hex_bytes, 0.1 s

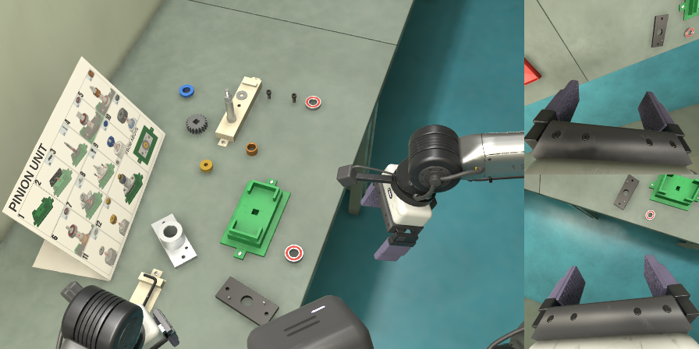R 134 904 498, -36 93 -11, -11 7 99, 94. L -236 886 288, 1 100 9, 80 -6 60, 94. Base. Camera 1285, -5 83 56, 100 6 0

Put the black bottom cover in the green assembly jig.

8A282986B88696E7FA000800800800800800800000800800800
